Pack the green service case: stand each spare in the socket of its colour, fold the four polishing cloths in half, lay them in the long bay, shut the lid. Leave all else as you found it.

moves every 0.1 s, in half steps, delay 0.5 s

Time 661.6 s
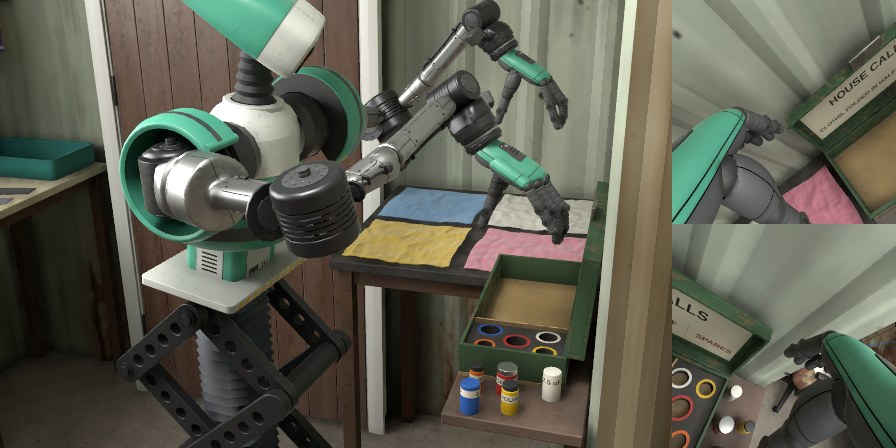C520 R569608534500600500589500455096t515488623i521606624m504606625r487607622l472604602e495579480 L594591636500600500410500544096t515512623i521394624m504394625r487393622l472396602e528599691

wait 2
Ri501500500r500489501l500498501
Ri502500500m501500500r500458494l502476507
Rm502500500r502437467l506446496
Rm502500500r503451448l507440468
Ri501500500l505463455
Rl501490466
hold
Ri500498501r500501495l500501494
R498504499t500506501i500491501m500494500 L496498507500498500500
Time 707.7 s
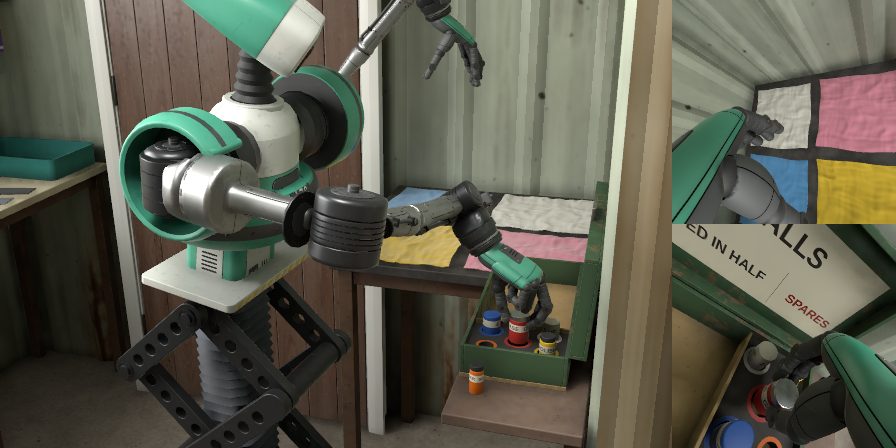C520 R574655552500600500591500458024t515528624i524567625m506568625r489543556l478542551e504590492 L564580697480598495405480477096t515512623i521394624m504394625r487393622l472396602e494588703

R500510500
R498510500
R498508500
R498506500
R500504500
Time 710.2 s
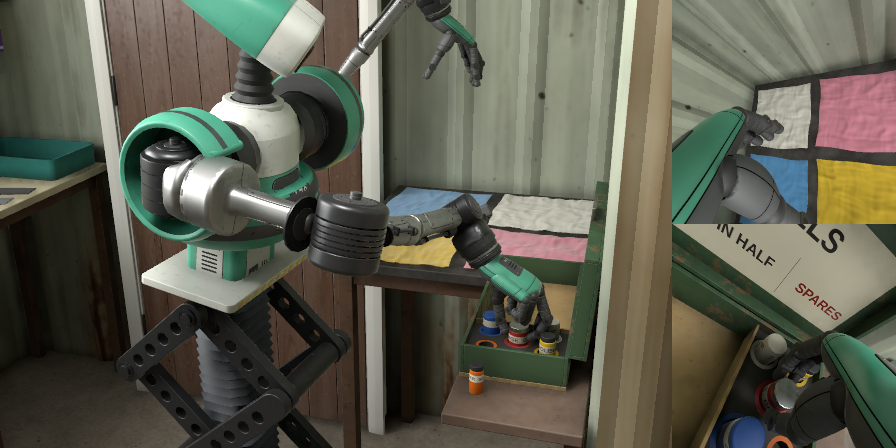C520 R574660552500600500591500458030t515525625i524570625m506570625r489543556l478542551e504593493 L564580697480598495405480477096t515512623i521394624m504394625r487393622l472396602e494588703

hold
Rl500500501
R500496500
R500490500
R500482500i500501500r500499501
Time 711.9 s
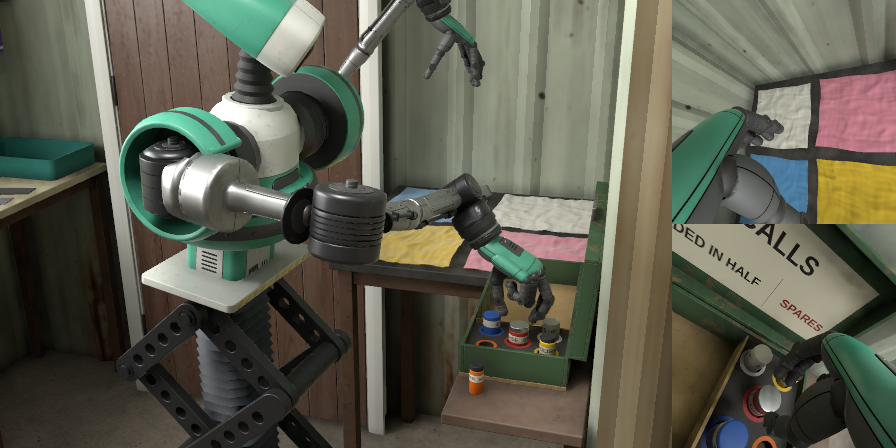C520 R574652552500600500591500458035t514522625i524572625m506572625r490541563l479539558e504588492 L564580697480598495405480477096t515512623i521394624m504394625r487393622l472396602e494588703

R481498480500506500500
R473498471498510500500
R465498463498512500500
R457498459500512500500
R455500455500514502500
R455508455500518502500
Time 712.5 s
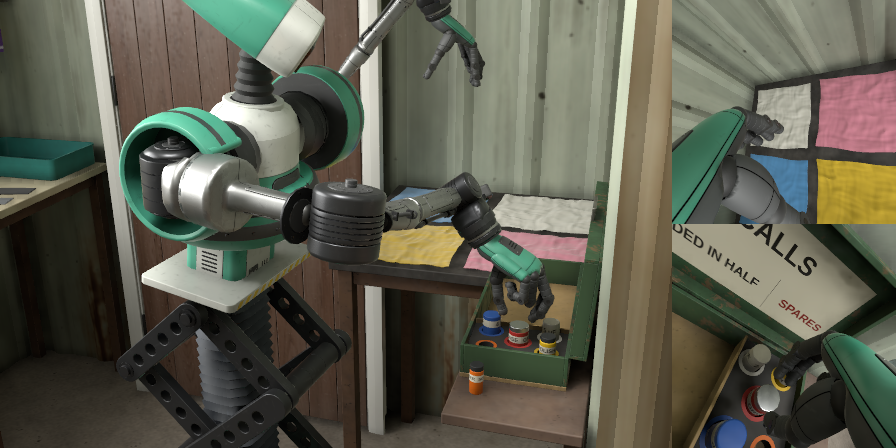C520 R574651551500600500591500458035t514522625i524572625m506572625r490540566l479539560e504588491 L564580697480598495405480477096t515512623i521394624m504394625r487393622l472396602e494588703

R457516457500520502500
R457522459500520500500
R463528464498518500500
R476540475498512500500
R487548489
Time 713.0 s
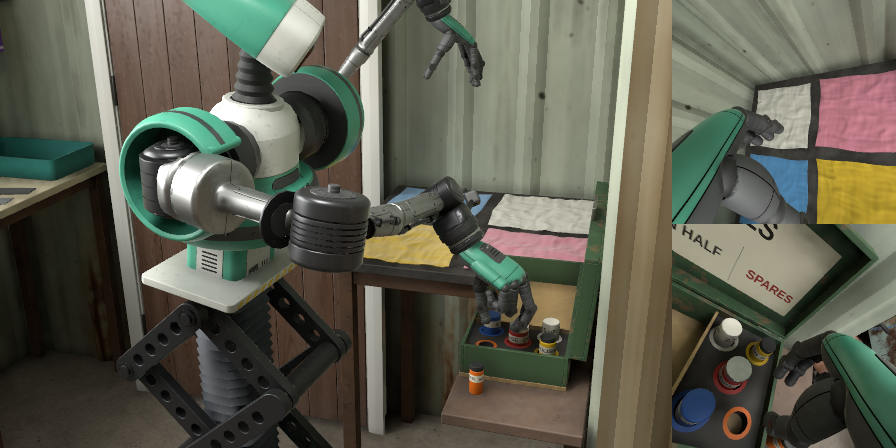C520 R564651541500600500586500449035t514522625i524572625m506572625r490540566l479539560e498587483 L564580697480598495405480477096t515512623i521394624m504394625r487393622l472396602e494588703

R497548497
R500540500
R500530500
R500520500
hold
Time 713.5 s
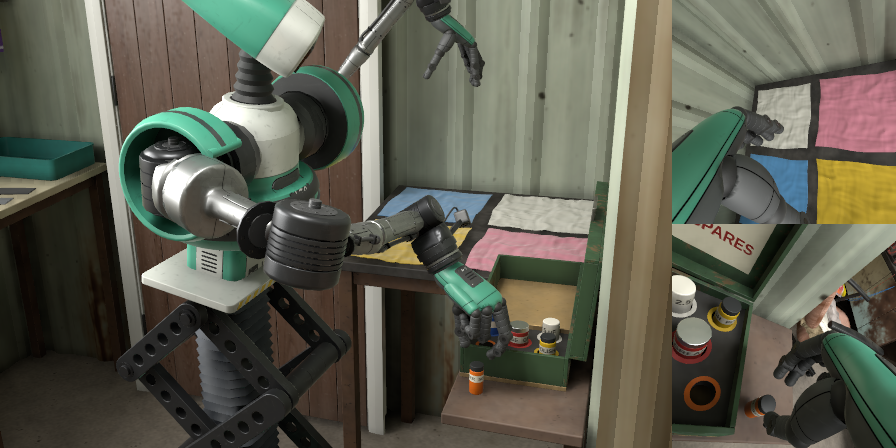C520 R554658532500600499577500436035t514522625i524572625m506572625r490540566l479539560e492590477 L564580697480598495405480477096t515512623i521394624m504394625r487393622l472396602e494588703

hold
hold
Rt501505500i500496500m500495500
Rt501506500
Rt500506500i500495500m500495500
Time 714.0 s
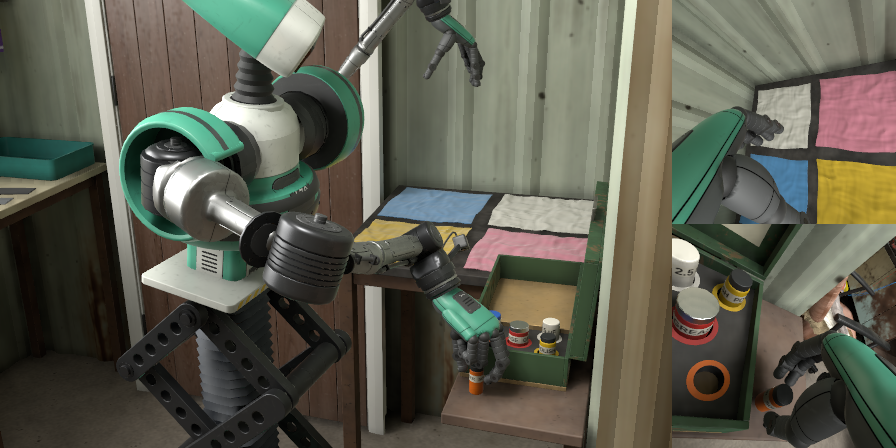C520 R554667531500600499577500436035t514522625i524572625m506572625r490540566l479539560e492594478 L564580697480598495405480477096t515512623i521394624m504394625r487393622l472396602e494588703

Rt500505500i500495500m500495500
Rt500505500i500495500m500495500
Rt500505500i500495500m500495500
Rt500505500i500495500m500495500
Rt500501500i500499500m500499500
Rt500506498i499498499m500497498
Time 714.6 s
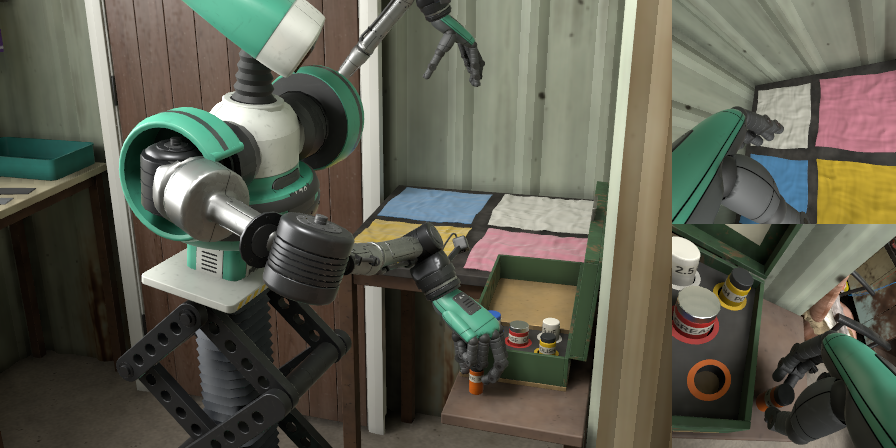C520 R554667531500600499577500436025t515527625i524567625m506567625r490540566l479539560e492595478 L564580697480598495405480477096t515512623i521394624m504394625r487393622l472396602e494588703

Rt501512496i499496498m499495497r500500497l500500498
Rt501515495i499494498m499494497l501500497
Rt501513496r500500497
Rm500493497r500500497l501501497
hold
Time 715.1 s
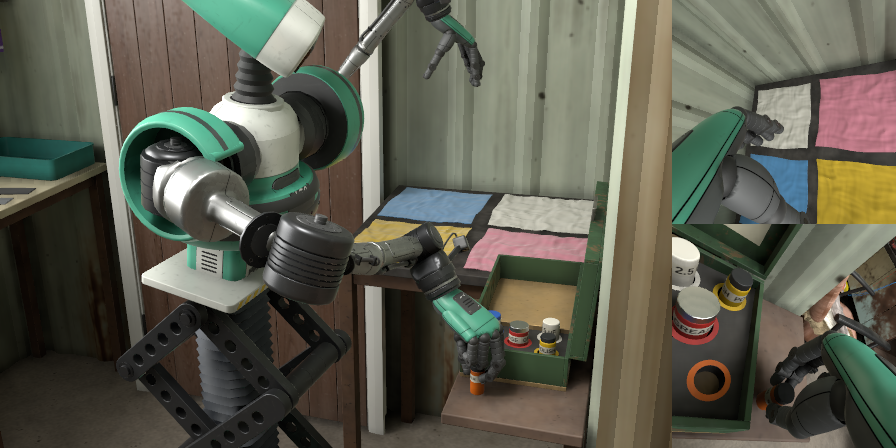C520 R554667531500600499577500436017t515531625i524562626m507562626r490540566l479539560e492594478 L564580697480598495405480477096t515512623i521394624m504394625r487393622l472396602e494588703

Rr500500497l500500498
Rr500501497l500500498
hold
R498496500m500494498r500501498l500501498
R498488500500502500500
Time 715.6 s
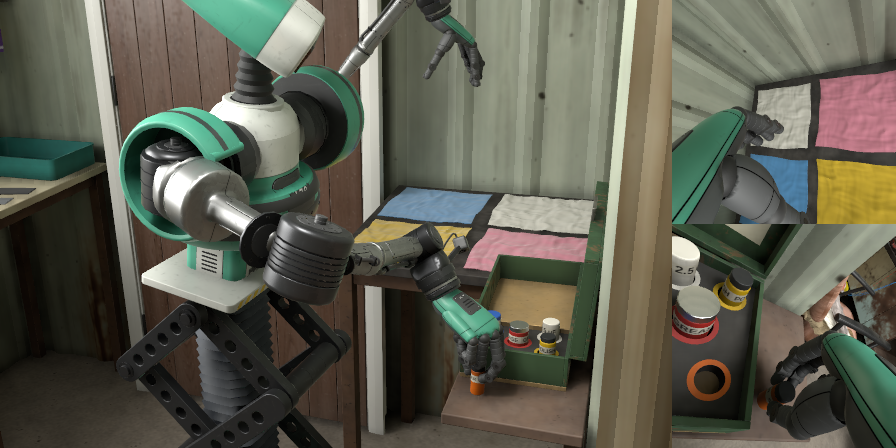C520 R554667531500600499577500436014t515533624i524562625m506562625r490540562l479539556e492595478 L564580697480598495405480477096t515512623i521394624m504394625r487393622l472396602e494588703

R500476500500504500500
R500464500502506500500t500512496r500501499l500501499
R500454500502506500500
R498448500500506500500
R499446502500506500500m500493497r499501499l500501499
R501446506500506500500
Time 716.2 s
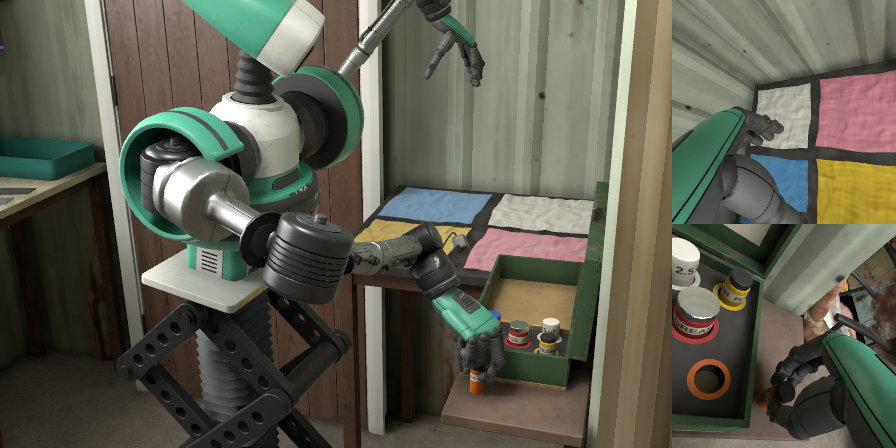C520 R554667531500600499576500435014t515533624i524562625m506562625r490541558l479540552e492594478 L564580697480598495405480477096t515512623i521394624m504394625r487393622l472396602e494588703

R506458515500508502500
R512476532500508502500
R517490545500510500500
R518498551500510500500
R519500553500510500500
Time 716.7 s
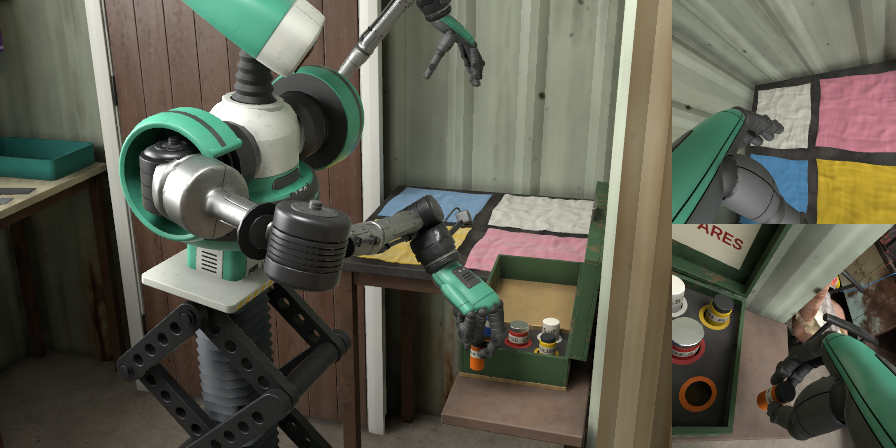C520 R554655532500600500573500431014t515533624i524562625m506562625r490542556l478542551e492589477 L564580697480598495405480477096t515512623i521394624m504394625r487393622l472396602e494588703

R520502551500510500500
R516508543500510500500
R511518528
R505524513
R501522504
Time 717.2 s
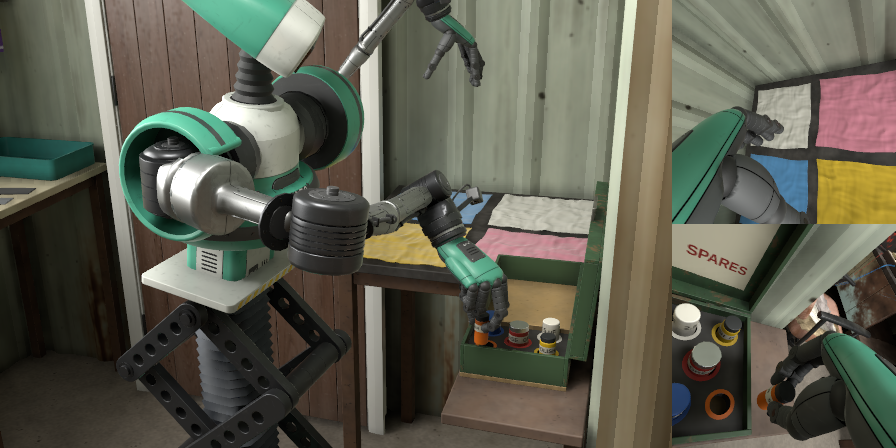C520 R557649540500600500567500426014t515533624i524562625m507562625r489542556l478542551e499588485 L564580697480598495405480477096t515512623i521394624m504394625r487393622l472396602e494588703

R500514500
R500506500
hold
hold
hold
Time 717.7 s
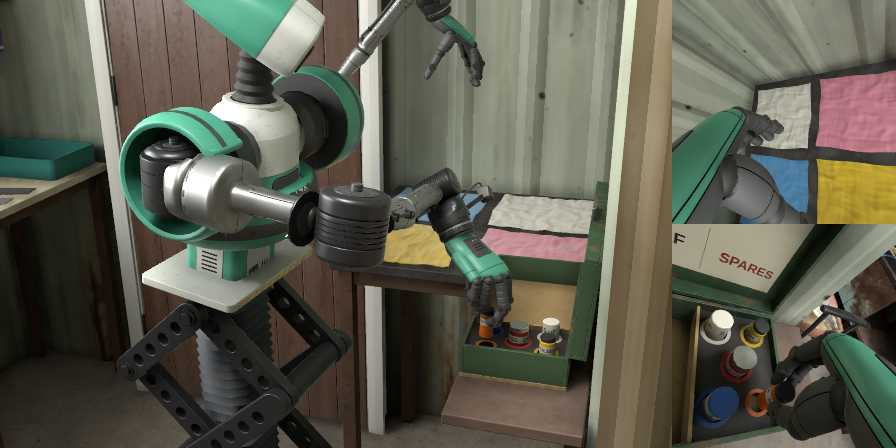C520 R560652549499600500562501422014t515533624i524562625m507562625r489542556l478542551e506591495 L564580697480598495405480477096t515512623i521394624m504394625r487393622l472396602e494588703

hold
R500502498
hold
R502506500
R502506500
R500508500
R498508500
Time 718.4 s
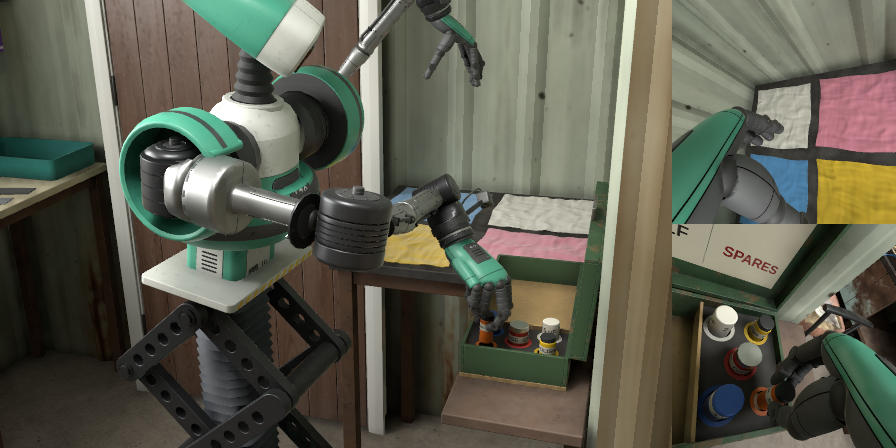C520 R561654550500600500562501422014t515533624i524562625m507562625r489542556l478542551e506592495 L564580697480598495405480477096t515512623i521394624m504394625r487393622l472396602e494588703

R498510500
R500510500
R500510500
R500508500
R500508500
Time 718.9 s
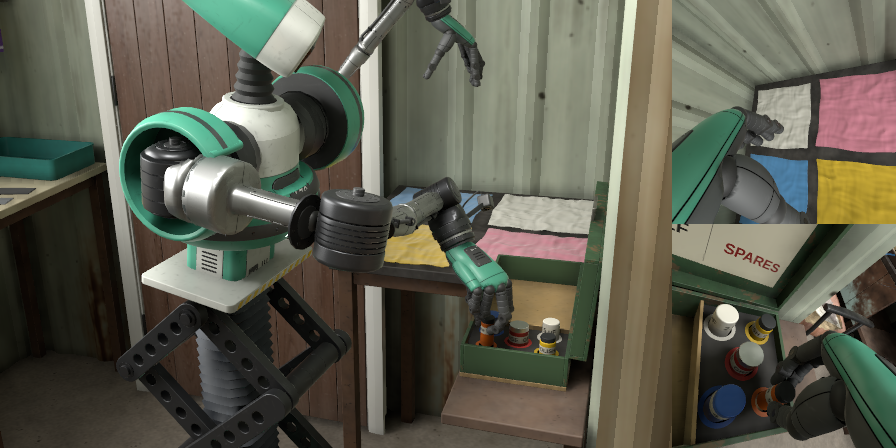C520 R561656549500600500562500422014t515533624i524562625m507562625r489542556l478542551e506592495 L564580697480598495405480477096t515512623i521394624m504394625r487393622l472396602e494588703

R500508498
R500510498
R500508500
R500506500t501512497i498493498r500501500
R500506500
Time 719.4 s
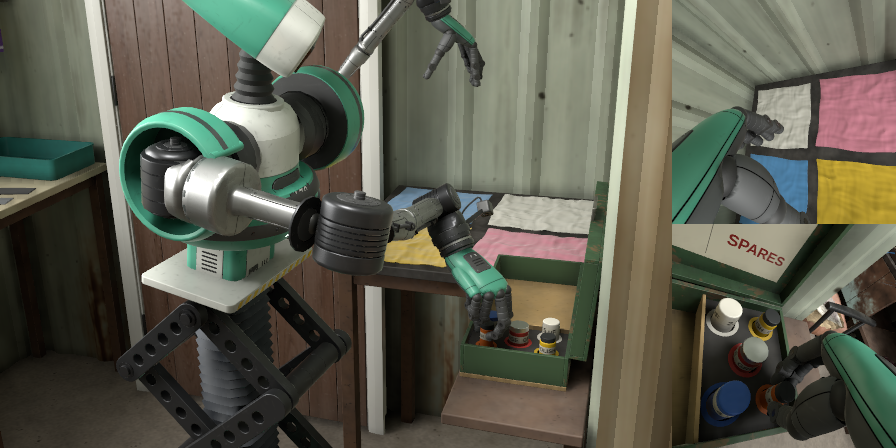C520 R561659550500600500562501422014t515533624i524562625m507562625r489542556l478542551e506593495 L564580697480598495405480477096t515512623i521394624m504394625r487393622l472396602e494588703

R500500500
hold
hold
hold
hold
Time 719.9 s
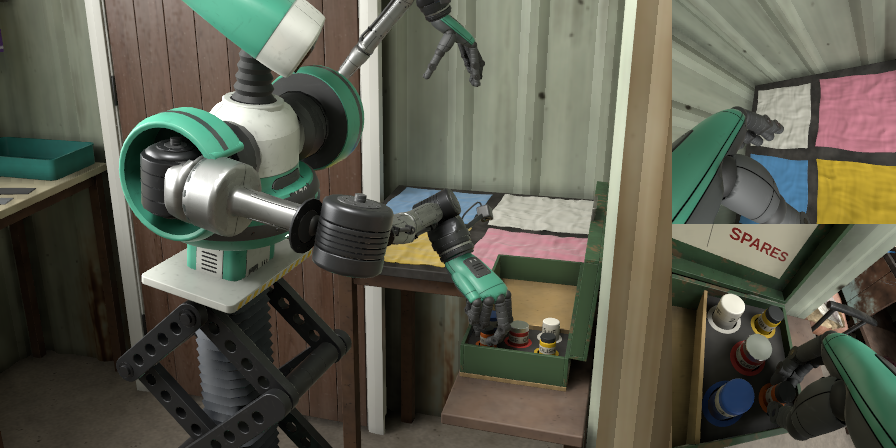C520 R561661549500600500562500422014t515532624i524562625m506562625r489543556l478542551e506594496 L564580697480598495405480477096t515512623i521394624m504394625r487393622l472396602e494588703

hold
Ri499495498m500495498
Rt501506498i500497499m500497499
Rt500499500i500500501m499500500
Ri500501500m500501500
Rt500499500i500502500m500502500
Rt500498500i500502500m501502500
Rt500497500i500503500m500503500
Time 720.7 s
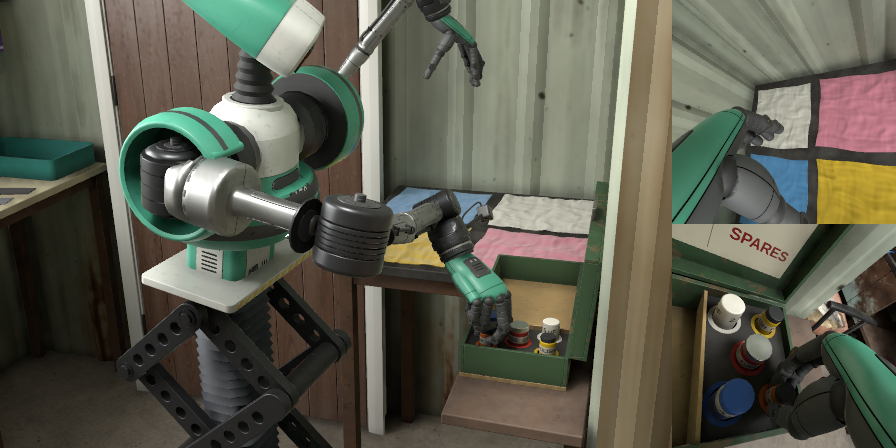C520 R561661549500600500562500422015t515531624i524562625m506562625r490543556l478542551e506594496 L564580697480598495405480477096t515512623i521394624m504394625r487393622l472396602e494588703

Rt500496500i500503500m500504500
Rm500502500r500500503l500500502
Rm500501500r500498506l501498505
Rr500499503l501497506
Rr500498505l500499503
Rr500499504l500500502
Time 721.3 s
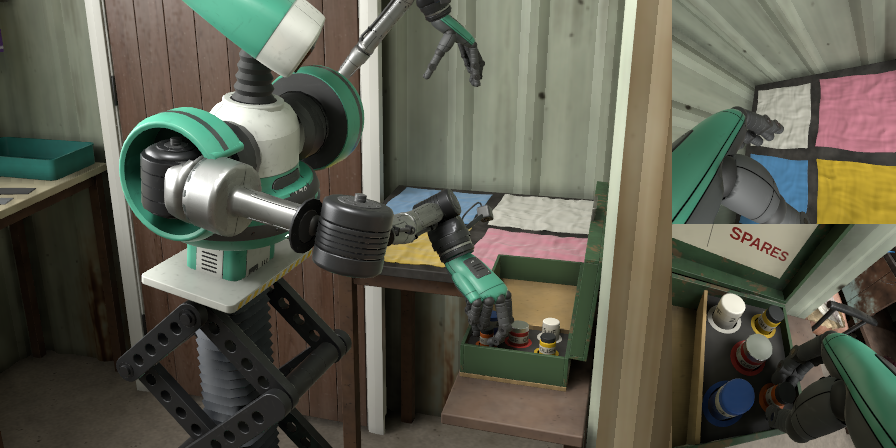C520 R561661549500600500562501422022t515528625i524565625m506565625r490543556l478542551e506594496 L564580697480598495405480477096t515512623i521394624m504394625r487393622l472396602e494588703

Ri500501500r500498503l500500502
Rr500500502
R500494500r500500502
R500486500l501500501
R500478498
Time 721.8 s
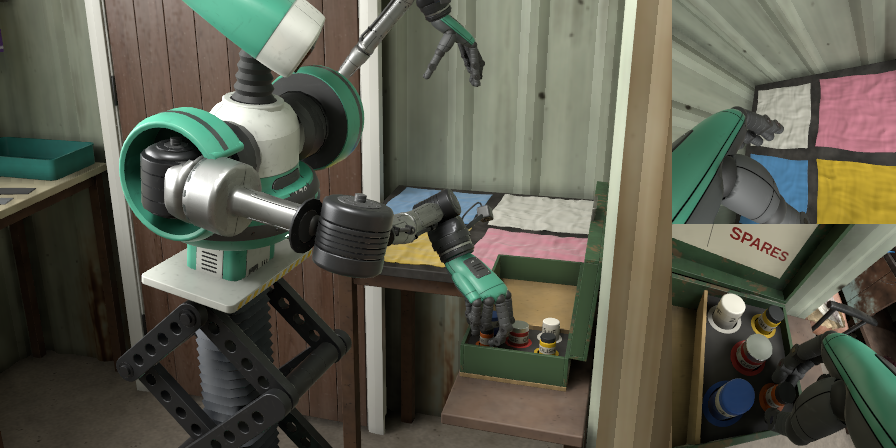C520 R561661549500600500562501422026t515526625i524567625m506567625r490541562l478540556e506594496 L564580697480598495405480477096t515512623i521394624m504394625r487393622l472396602e494588703

R500470498
R498462500l500499501
R498456500
R500458500
R500464500t500501500
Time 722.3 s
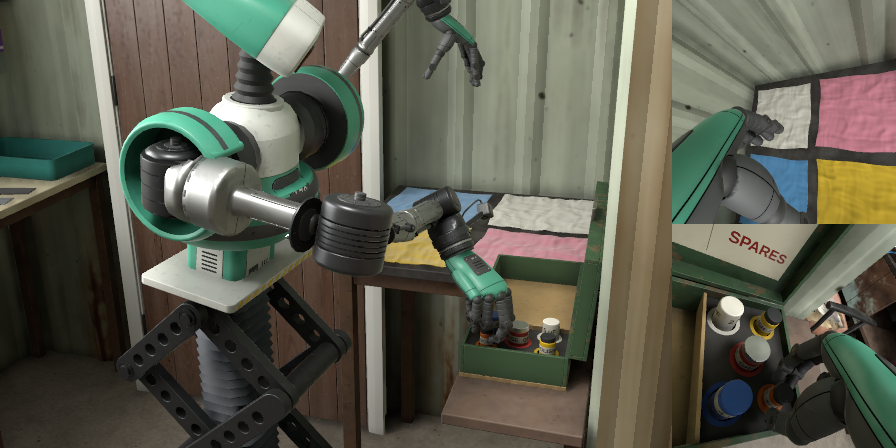C520 R561659550500600500562501422026t515526625i524568625m506567625r490540566l478540559e506594496 L564580697480598495405480477096t515512623i521394624m504394625r487393622l472396602e494588703

R500474500
R500480500
R500488500
hold
hold
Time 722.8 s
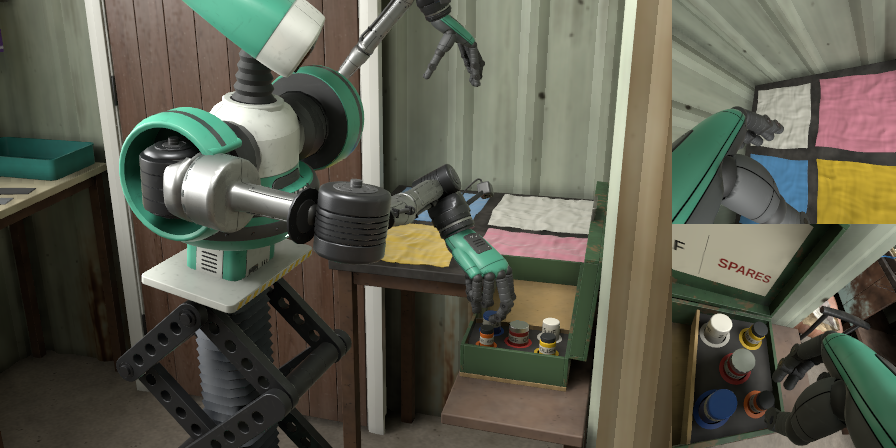C520 R561649549500600500562501422026t515526625i524568625m506567625r490540566l478539560e506589494 L564580697480598495405480477096t515512623i521394624m504394625r487393622l472396602e494588703

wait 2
L501500498 B500500501
L503500495500502500500 B500500503
L504498493 B501501504
L506498490500502500500 B501501505
R500500500 L509500488500502500500 B501501507
L511500485500504500500 B501501508
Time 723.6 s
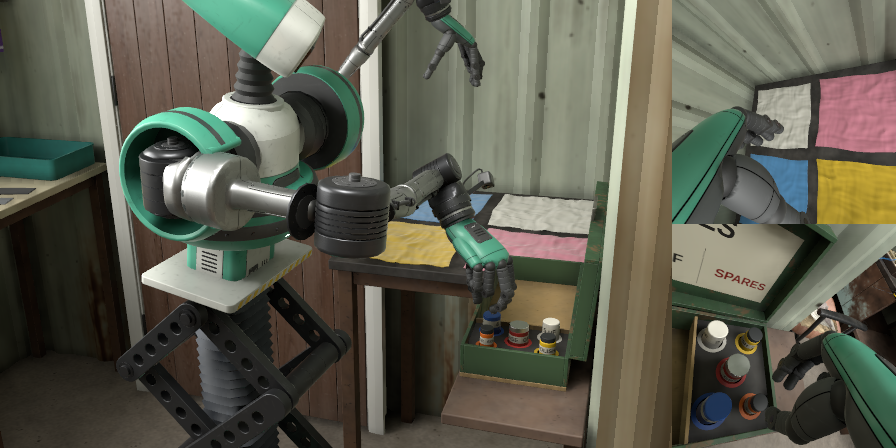C520 R561646549500600500562501422025t515527625i524568625m506567625r490540566l478539560e506587494 L564580697480598495405480477096t515512623i521394624m504394625r487393622l472396602e494588703

L508498484500504500500 B501501509
L512498483500504500500 B501502510
L514500480500504500500 B501502512
L515500478500506500500 B502502513
L517500477500506500500 B502502514
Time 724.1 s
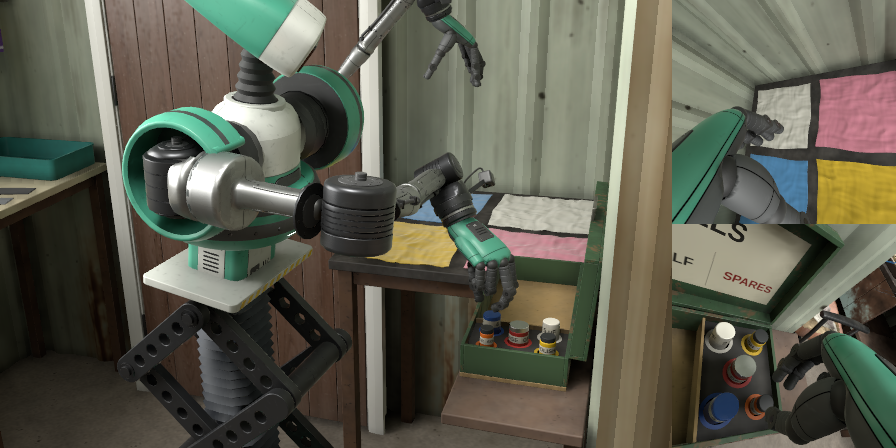C520 R562646552500600500564501423025t515527625i524568625m506567625r490540566l478539560e507587495 L565580697480598495405479477096t515512623i521394624m504394625r487393622l472396602e494588704

L516498474500506500500 B502502515
L518500471500506500500 B502502516
L520500471500506500500 B502502518
L521500468500508498500 B502503519
L523500468500508498500 B502503519
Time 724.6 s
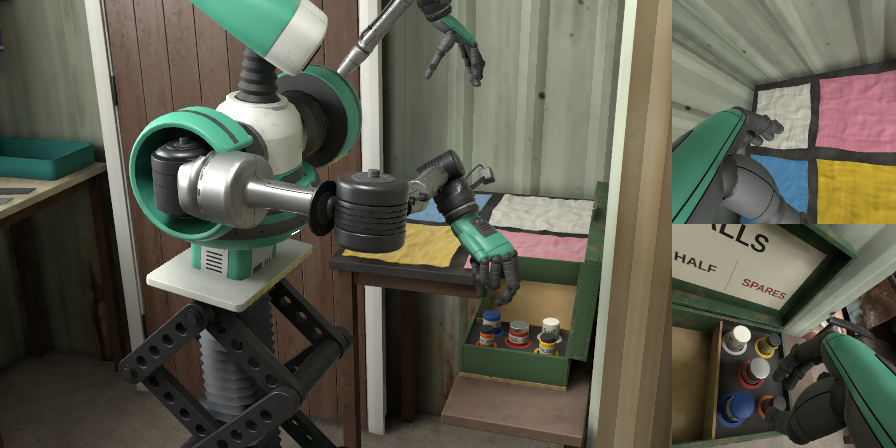C520 R564646557500600500567500426025t515527625i524568625m506567625r490540566l478539560e512587498 L565580697480598495405479478096t515512623i521394624m504394625r487393622l472396602e494587706

L523498468500508500500 B503503520
L524498463500508500500 B503503521
L524500462500508500500 B503503522
L526500461500510500500 B502503522
L526498461498510500500 B503503523
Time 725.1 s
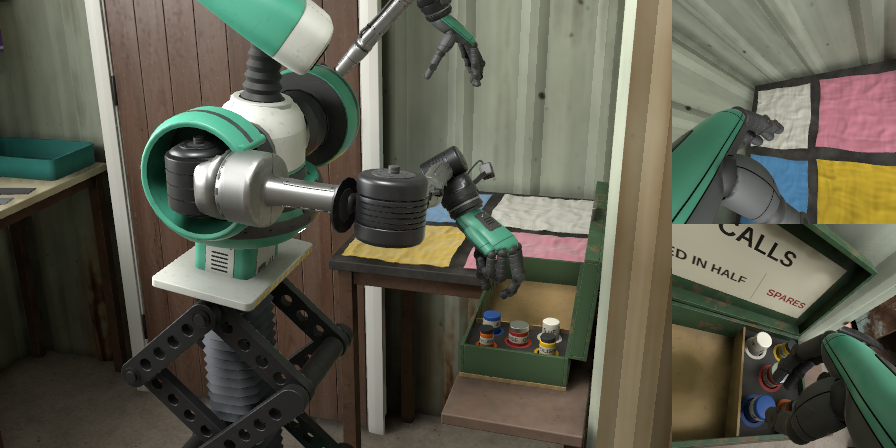C520 R567646564500600500571501430025t515527625i524568625m506567625r490540566l478539560e519587502 L565580696481598495405480478096t515512623i521394624m504394625r487393622l472396602e493586708

L525498459498510500500 B503504524
L527500459500510500500 B503504524
L529500458500510500500 B503504524
L529500458500510498500 B503504525
L529498456500510498500 B503504526
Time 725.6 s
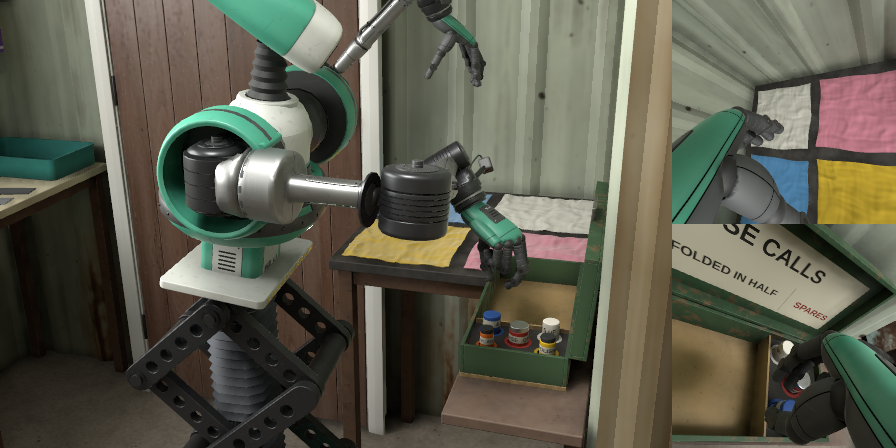C520 R570646572499600500576501435025t515527625i524568625m506567625r490540566l478539560e527587508 L565580696480598495405480478096t515512623i521394624m504394625r487393622l472396602e492584711

L529500456500510500500 B503503526
L529498456500510500500 B503503526
L530498454500510500500 B503504526
L528498454500510500500 B503504526
L529500456500510500500 B503504526
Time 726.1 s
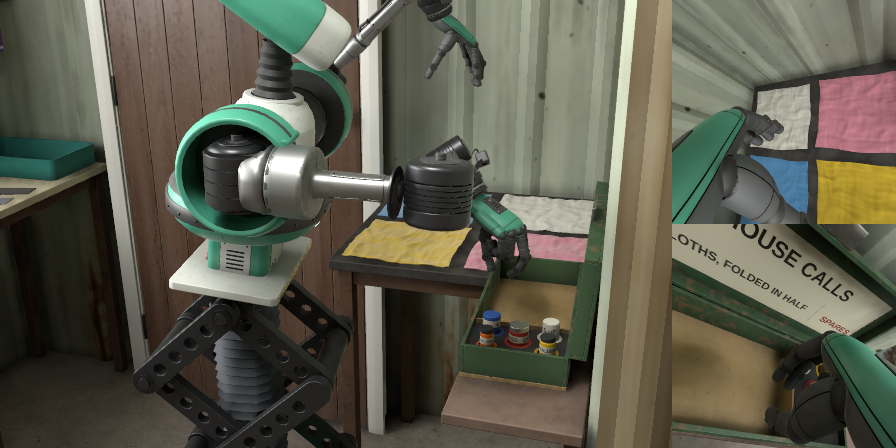C520 R574646585499600500582501443025t515527625i524568625m506567625r490540566l478539560e536587515 L565580697480598495405480478096t515512623i521394624m504394625r487393622l472396602e491582715

L529500456500510500500 B503504526
L529500456500510498500 B504504526
L529500456500510498500 B504504525
L529500456500510500500 B503504525
L529498458500510500500 B503504525
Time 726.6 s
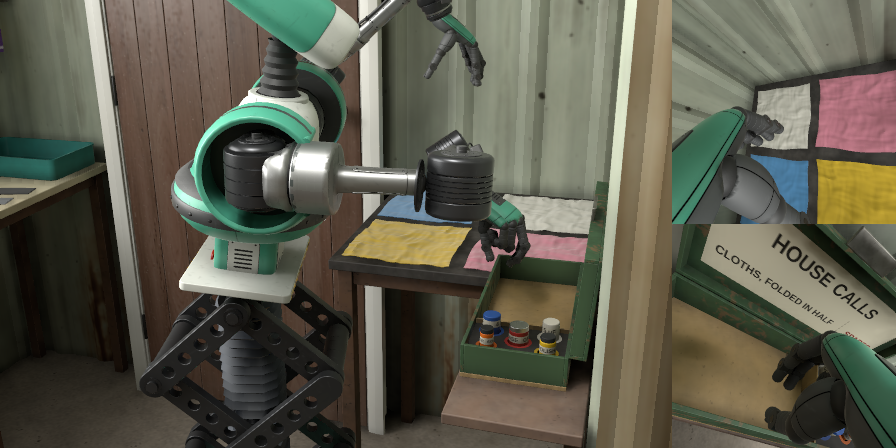C520 R575646597499600500587501451025t515527625i524568625m506567625r490540566l478539560e544587524 L565580696480598495405479478096t515512623i521394624m504394625r487393622l472396602e490580718

L527498459498510500500 B503503525
L527498459498510500500 B503503524
L527500459500510500500 B502503523
L526500461500508500500 B503503523
L524500463500508500500 B503503522
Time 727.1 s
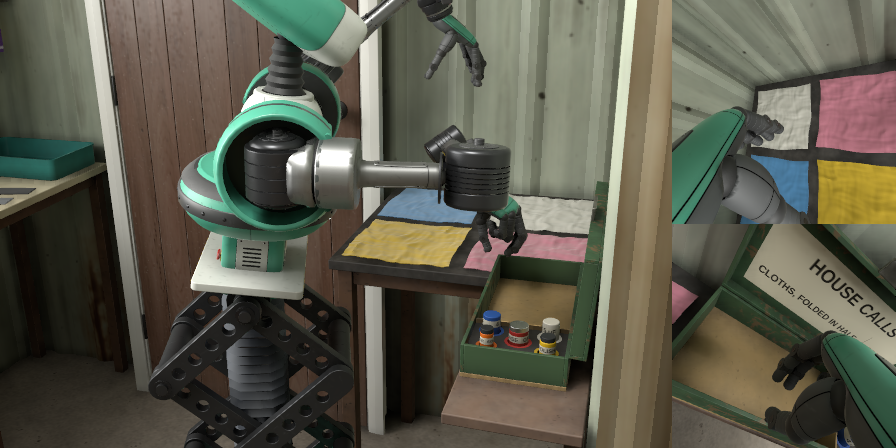C520 R576646609499600500591501459025t515527625i524568625m506567625r490540566l478539560e552587534 L565580697480598495405479478096t515512623i521394624m504394625r487393622l472396602e489577721

L524500463500508498500 B503504522
L524500463500508498500 B502504521
L521498466500508500500e529496493 B502503520
L519498469500508500500e531498493 B502502518
L519498469500508500500 B502502518
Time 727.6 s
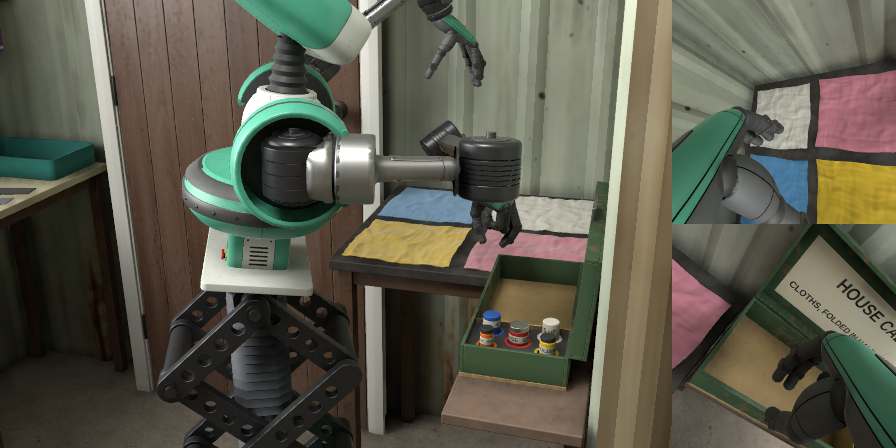C520 R576646620500600500594500467025t515527625i524568625m506567625r490540566l478539560e558587543 L565580696480598495405479477096t515512623i521394624m504394625r487393622l472396602e488575723

L520498471500506500500 B502502517
L518500473500506500500 B502502516
L517500475500506500500 B502503514
L515500476500506500500 B502503514
L513500478500506498500 B502502513
